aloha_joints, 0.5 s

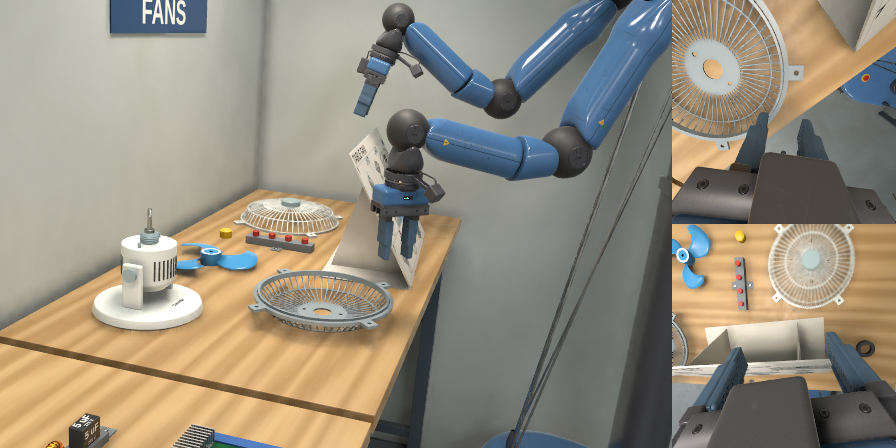R joints -14 34 94 0 -110 14, 638 -81 1166, 29 7 -96, 1 -100 -7, 94. L joints 21 19 82 0 -102 -81, 522 386 970, 0 -1 -100, -86 -50 1, 36. Torso joints 831. Base. Camera 517 1680 1376, 9 -96 -27, -99 -11 8
[0.371, 0.340, 1.437, 0.004, -1.783, -1.414, 0.39, -0.236, 0.594, 1.635, 0.002, -1.928, 0.237, 1.00, 0.831, 0.000, 0.000, 0.000]

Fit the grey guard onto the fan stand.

[0.376, 0.353, 1.346, 0.001, -1.700, -1.620, 0.39, -0.237, 0.596, 1.632, 0.002, -1.929, 0.237, 1.00, 0.831, 0.000, 0.000, 0.000]
